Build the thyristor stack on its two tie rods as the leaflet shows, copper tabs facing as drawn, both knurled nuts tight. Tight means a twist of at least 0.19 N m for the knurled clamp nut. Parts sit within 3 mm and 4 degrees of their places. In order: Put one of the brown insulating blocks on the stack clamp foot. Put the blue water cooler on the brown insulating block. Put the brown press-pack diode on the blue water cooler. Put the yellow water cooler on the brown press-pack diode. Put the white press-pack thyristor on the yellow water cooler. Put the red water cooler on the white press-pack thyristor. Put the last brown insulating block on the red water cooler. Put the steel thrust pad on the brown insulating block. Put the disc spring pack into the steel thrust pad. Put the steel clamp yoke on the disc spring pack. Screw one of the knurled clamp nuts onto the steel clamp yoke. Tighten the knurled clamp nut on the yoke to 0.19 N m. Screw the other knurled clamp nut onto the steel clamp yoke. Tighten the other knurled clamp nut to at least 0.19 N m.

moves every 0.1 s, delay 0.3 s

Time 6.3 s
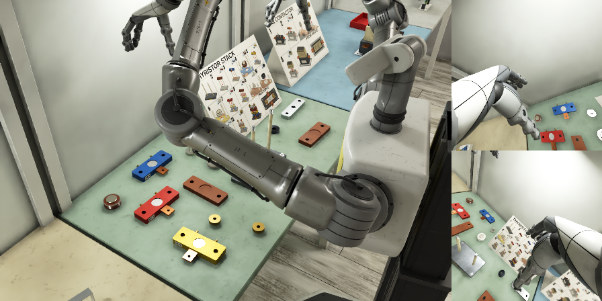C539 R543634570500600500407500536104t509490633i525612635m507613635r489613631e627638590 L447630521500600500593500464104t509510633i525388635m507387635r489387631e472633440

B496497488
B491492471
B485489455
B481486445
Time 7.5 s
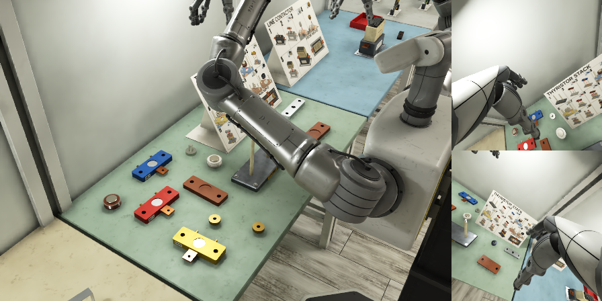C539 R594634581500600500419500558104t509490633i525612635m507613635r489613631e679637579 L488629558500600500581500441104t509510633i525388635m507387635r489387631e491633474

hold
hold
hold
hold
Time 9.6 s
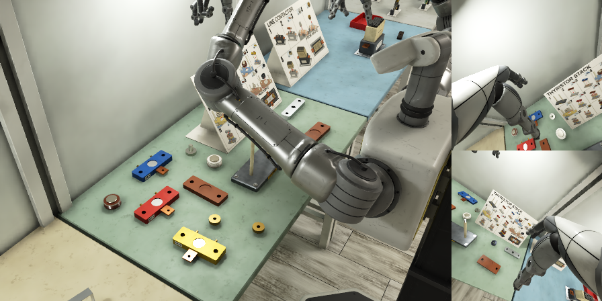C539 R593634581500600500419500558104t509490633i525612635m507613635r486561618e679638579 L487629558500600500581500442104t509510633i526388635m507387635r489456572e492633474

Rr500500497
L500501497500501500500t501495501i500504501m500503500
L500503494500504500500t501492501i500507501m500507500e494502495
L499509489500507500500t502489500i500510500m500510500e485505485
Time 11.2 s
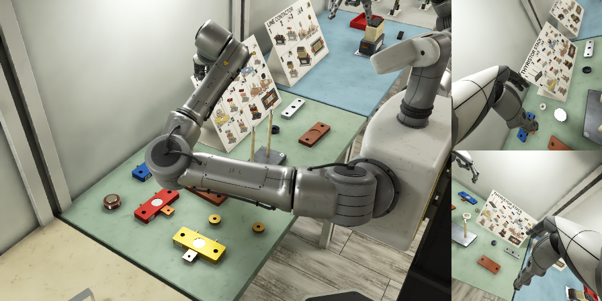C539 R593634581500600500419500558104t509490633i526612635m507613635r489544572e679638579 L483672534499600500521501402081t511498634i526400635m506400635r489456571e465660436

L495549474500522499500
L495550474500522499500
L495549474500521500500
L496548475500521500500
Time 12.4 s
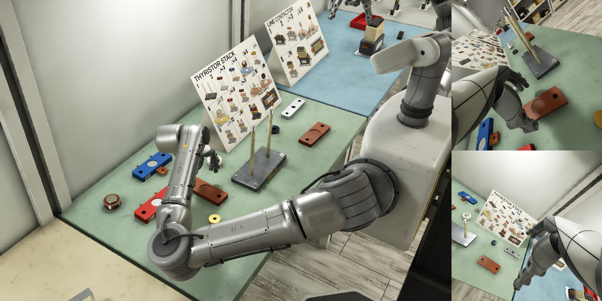C539 R593634581500600500419500558104t509490633i526612635m507613635r489544572e679638580 L478733506500600500439500421081t511498634i526401636m506401635r489456572e468695402

hold
hold
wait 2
L500498498
hold
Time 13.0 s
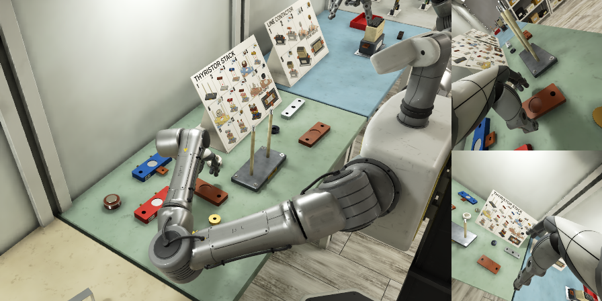C539 R593634581500600500419500558104t509490633i526612635m507613635r489544572e679638580 L478735506500600500439500421081t511498634i526401636m506401635r489456572e468697402

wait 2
L501503499t501496500i500502500m500503500
L502509499t501494500i500504500m500505500
L502516499
L502521499t501494500i500504500m500505500
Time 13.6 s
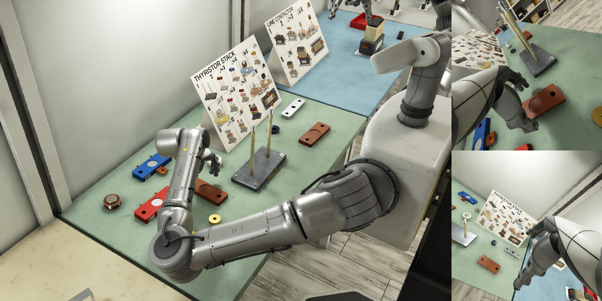C539 R593634581500600500419500558104t509490633i526612635m507613635r489544572e679638580 L478735506500600500439500421081t511498634i526401636m506401635r489456572e468697401

L501518499t501495500i500504500m500505500
L500511499t501495500i500504500m500505500
L500505498t501495500i500504500m500505500
Li500504500m500505500
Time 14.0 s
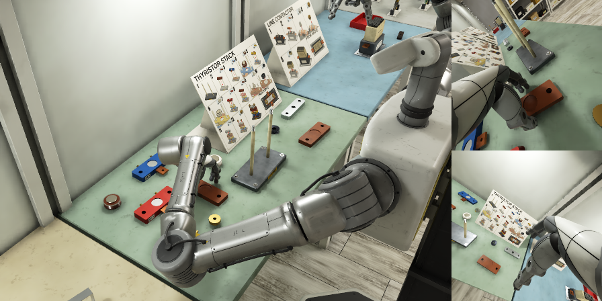C539 R593634581500600500419500558104t509490633i526612635m507613635r489544572e679638580 L479743506500600500439500421068t512491634i526405636m506406635r489456572e470700401

Lt501496501i500504500m500505500
Lt501496501i500504500m500505500
Li500505500m500505500
Lt501496500i500505500m501500500
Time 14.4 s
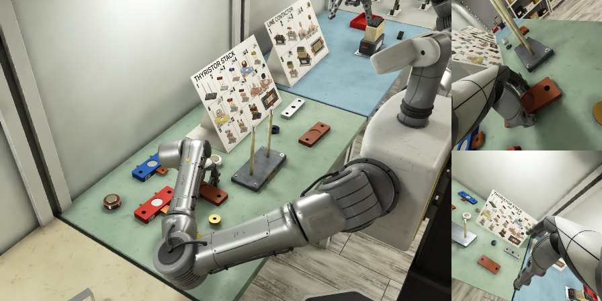C539 R593634581500600500419500558104t509490633i526612635m507613635r489544572e679638580 L479745506500600500439500421057t513485634i526410636m506413635r489456572e471702401

Lt500501500i500505500
Lt500499500i500501500m500501500
Lt501482497i499509499m500510498r500500498
Lt503464490i498517497m499518495r500500497
Lt505453483i498523494m499523492r500500497
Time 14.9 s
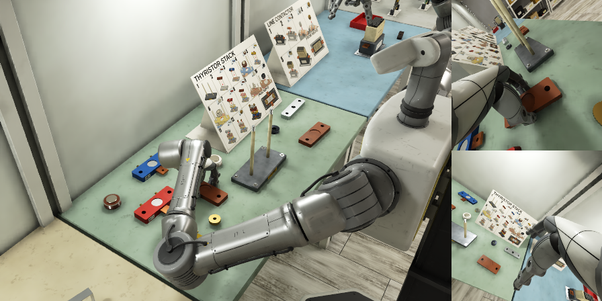C539 R593634581500600500419500558104t509490633i526612635m507613635r489544572e679638580 L479745506500600500439500421052t513484634i526415636m507414636r489456572e471702401

Lt505455483r500500497
Lt505454483i498525494m499525492r500500497
Lt505455483r500500497
Lt505454483r500500497
Lt505454483r500499497
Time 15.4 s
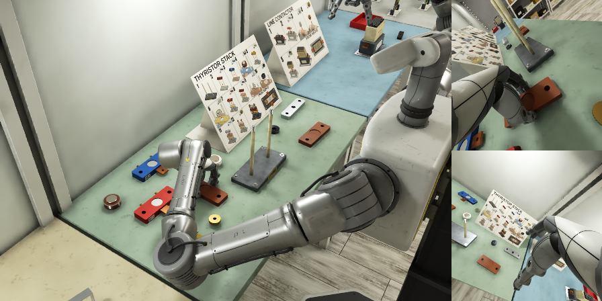C539 R593634581500600500419500558104t509490633i526612635m507613635r489544572e679638580 L479745505500600500439500421047t514480634i526416635m507416635r489456568e471702401

Lt505454483r500499497
Lt505454483r500499497
L500494499t505454483r500499497
L500486500t505454483
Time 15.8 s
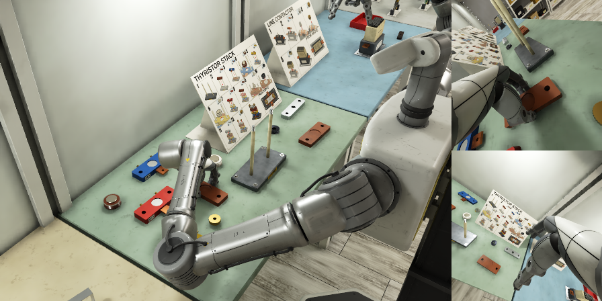C539 R593634581500600500419500558104t509490633i526612635m507613635r489544572e679638580 L479745506500600500439500421047t514480634i526417635m507417635r489456565e471702401

L500474501500499500500t505454483r500499498
L499463504500496500500t505454483r500499499
L498455512500491500500t504454483
L498453519500486500500t504454483
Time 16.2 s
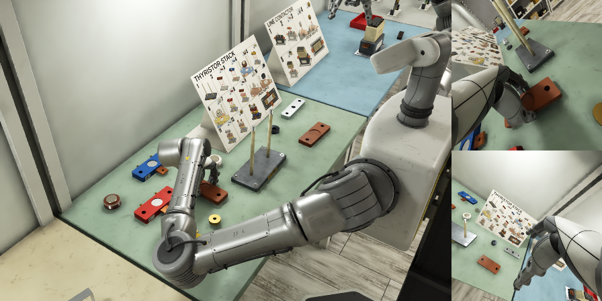C539 R593634581500600500419500558104t509490633i526612635m507613635r489544572e679638580 L479742506500600500439500421047t514480634i526417635m507417635r489454561e470701401

L500454525500481500500t504454483
L502455527500477500500t504454483
L507458527501474500500t504454483
L513461526501472501500t504454483
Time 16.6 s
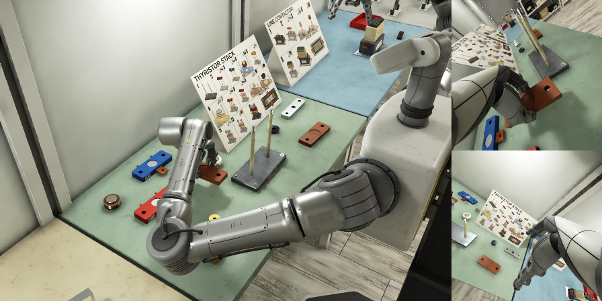C539 R593634581500600500419500558104t509490633i526612635m507613635r489544572e679638580 L478725511500600500450500414047t514480634i526417635m507417635r489453560e467693406

L518464523501471501500t504454483
L523467520500471500500t504454483
L528469517500470500500t504454483
L532471515500470501500t504454483
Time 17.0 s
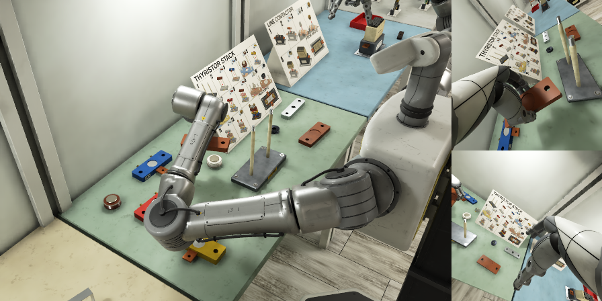C539 R593634581500600500419500558104t509490633i526612635m507613635r489544572e679638580 L480707523500600499486500401047t513480634i526417635m507417635r489453560e465686417

L537473511501471501500t504454483
L540475508500472501500t504454482e512476547
L543478504500473500500t504454482e510457541
L546480501500474500500t504454483e512442539
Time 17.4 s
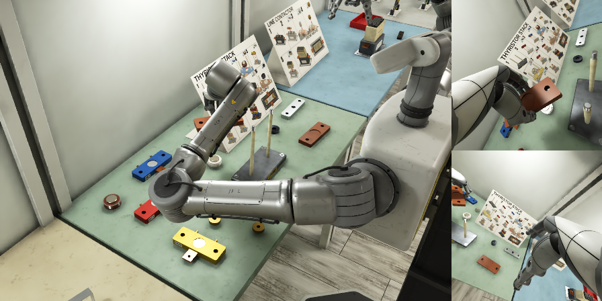C539 R593634581500600500419500558104t509490633i526612635m507613635r489544572e679638579 L492693532500600499531499405047t513480634i526417635m507417635r489453560e467679433

L543484497499477501500t504454483e515445535
L538489495499481500500t504454483e517453529
L527498495499487500500t504454482e512466518
L516507496499493500500t504454482e509477510
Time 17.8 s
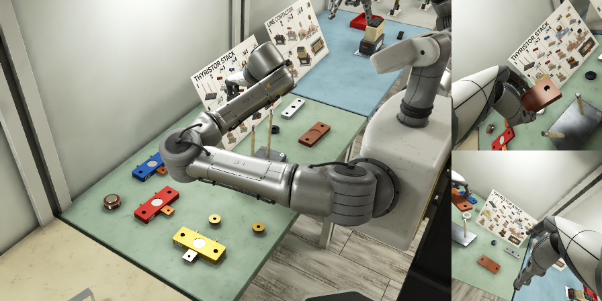C539 R593634581500600500419500558104t509490633i526612635m507613635r489544572e679638579 L510684535500600501567500426047t514480634i526417635m507417635r489453560e471662451

L507511497t504454483e504486503
L502511497t503454483e500495499
L500505498t503454483e499500499
L501501499t503454483
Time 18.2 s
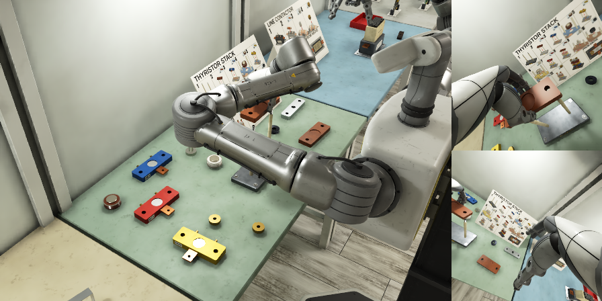C539 R593634581500600500419500558104t509490633i526612635m507613635r489544572e679638579 L523683533499600500581501442047t514480634i526417635m507417635r489453560e477647460

L501499499t503454483
Lt503454483
Lt503454483
L501500499500499500500t503454483e501496501
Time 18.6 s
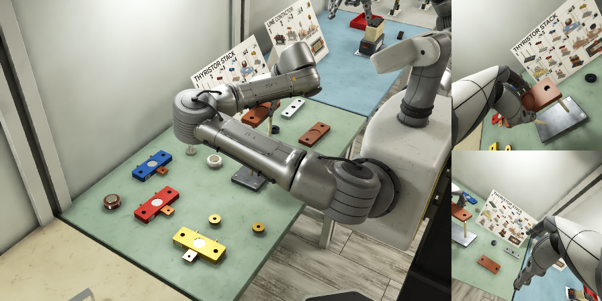C539 R593634581500600500419500558104t509490633i526612635m507613635r489544572e679638579 L523687533500600500582500442047t514480634i526417635m507417635r489453560e477645460

L503503500t503454483e502493502
L502505500t503454483e502492501
L501506499t503454483e501491499
L500506498t503454483e500493498
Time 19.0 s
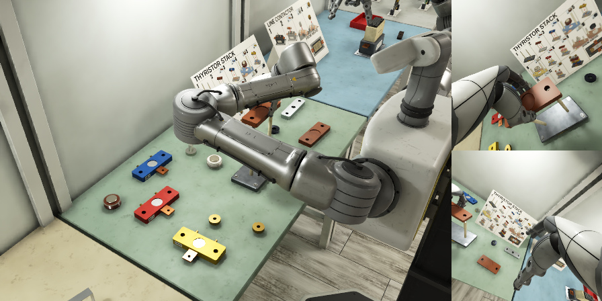C539 R593634581500600500419500558104t509490633i526612635m507613635r489544572e679638579 L523687533500600499582500443047t514480634i526417635m507417635r489453560e477645460

L500506498t503454483e500496499
L500503498t503454483e500499500
L500501498t503454483
Lt503454483
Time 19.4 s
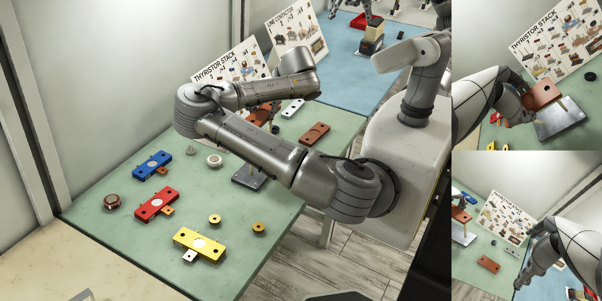C539 R593634581500600500419500558104t509490633i526612635m507613635r489544572e679638579 L524691534500600499582500443047t514480634i526417635m507417635r489453560e478641460

Lt503454483
L500500498t503454483
L500505498t503454483e501497500
L500512498t503454483e501496500
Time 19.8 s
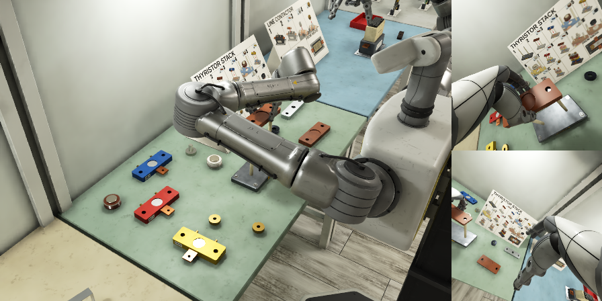C539 R593634581500600500419500558104t509490633i526612635m507613635r489544572e679638579 L524692534500600499582500443047t513480634i526417635m507417635r489453560e478641460

L500522498t503454483e500501501
L500532499t503454483e499512503
L499542498t502454483e498526504
L499547498t502454483e499533505
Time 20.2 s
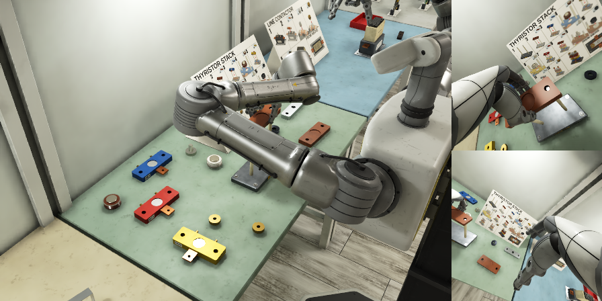C539 R593634581500600500419500558104t509490633i526612635m507613635r489544572e679638579 L524695534500600499582500443047t513480634i526417635m507417635r489453560e478640460

L499549498501500500500t502454483e499533504
L499549498t502454483m500524492e499534503
L499547498t502454483e501533503
L499542498t502454483e503530503
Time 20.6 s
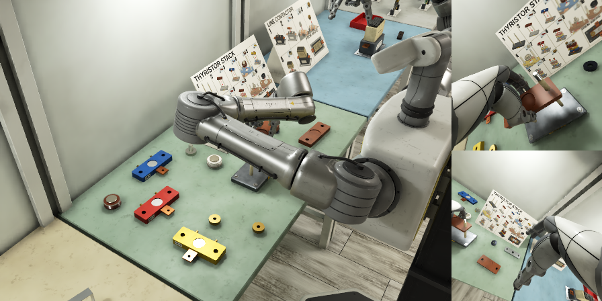C539 R593634581500600500419500558104t509490633i526612635m507613635r489544572e679637579 L524712534500600499582500443047t513481634i526417635m507417635r489453560e478649462

L499531499t502454483e502522501
L499521498t502453483e502514501
L499514498t502453483
L499507499t502453483
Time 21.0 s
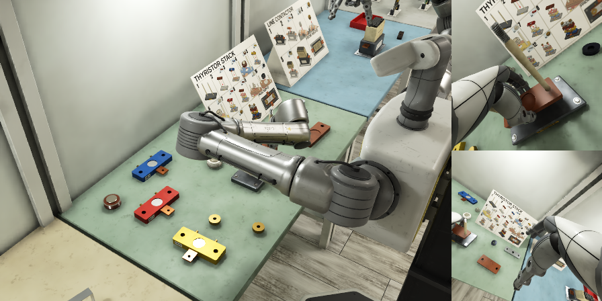C539 R593634581500600500419500558104t509490633i526612635m507613635r489544572e679638579 L524733534500600499582500443047t513481634i526417635m508417635r489453560e478662463

Lt502453483
Lt502453483
Lt502453483
Lt502453483
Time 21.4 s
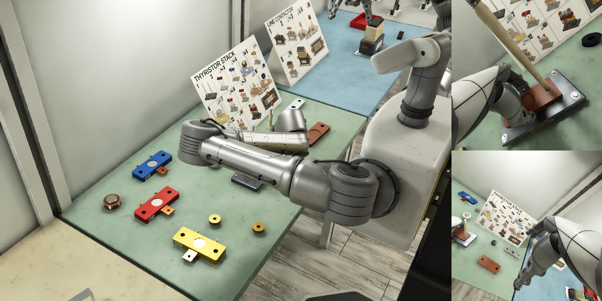C539 R593634581500600500419500558104t509490633i526612635m507613635r489544572e679638579 L524740534500600500582500443047t513481634i526418635m508418635r489453560e479667463

Lt502453483
Re498503503 Lt502453483
Re494507507 Lt503453483
Re491509509 Lt503453483
Re489509509 Lt503453483
Re487510510 Lt503453483
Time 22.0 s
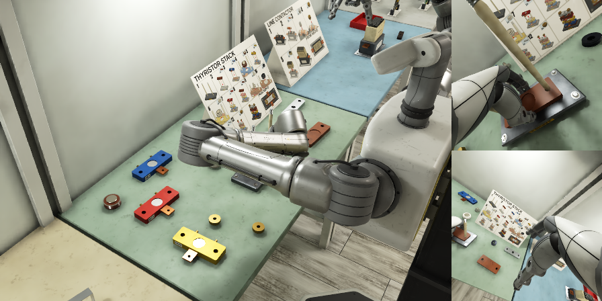C539 R593634581500600500419500558104t509490633i526612635m507613635r489544572e678638580 L524740534500600500582500443047t513481634i526418635m508417635r489453560e479667463

Re486512511 Lt503453483
Re483513512 Lt503453483
Re480514513 Lt503453483
Re483510510 Lt503453483
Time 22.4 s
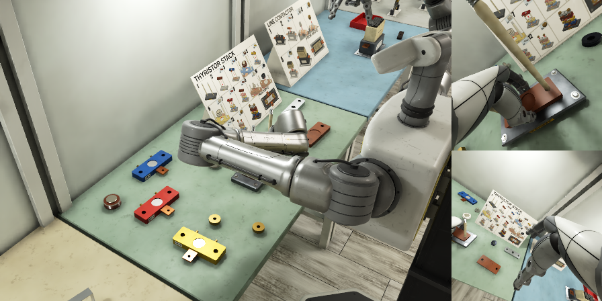C539 R593634581500600500419500558104t509490633i526612635m507613635r489544572e674642584 L524740534500600500582500443047t513481634i526418635m508417635r489453560e479667463

Lt503453483
Lt503453483
Lt503453483
Lt503453483
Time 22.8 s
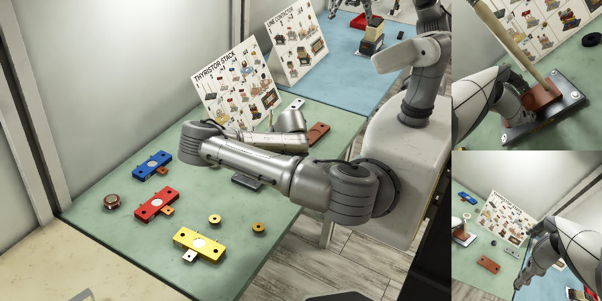C539 R593634581500600500419500558104t509490633i526612635m507613635r489544572e666647589 L524740534500600500582500443047t513481634i526418635m508418635r489453560e479667463

Lt503453483
Lt500475495i499512498m499512497
L499499499t500499500i500500501m500501500
L499498499t500501500i500499500m500499500
hold
R498499497 L500496498t500499500i500499500m500499500
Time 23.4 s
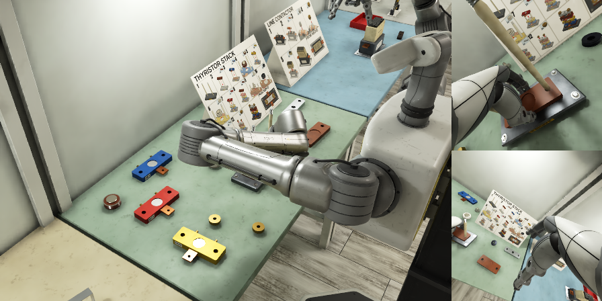C539 R593634581500600500419500558104t509490633i526612635m507613635r489544572e666647589 L524740534500600500582500443047t513481634i526417635m508417635r489453560e479667463

R493500496e504494497 L500491498t500499500i500499500m500499500
R484504493e506488495 L500481499t500503499i500495500m500495500
R475509490 L500470499t499507499i500492500m500492500r500502505
R466514488 L501460499t499509500i500490500m499490500r500503507
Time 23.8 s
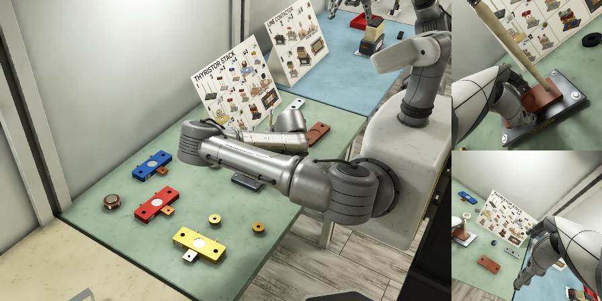C539 R593634581500600500419500558104t509490633i526612635m507613635r489544572e666647589 L524739534500600500582500443052t513484634i526416636m508416635r489453560e479667463

R459519486e488483502 L501453499t499508500i499489500m499490500r500503507e500469497
R455522485e467499515 L500448499t499508500i499489500m499489500r500501506e499464497
R450525483 L500444499i500493500m500493500r500500505e499462495
R447527483e442513522 L500444499i500498500m500497500e502463494
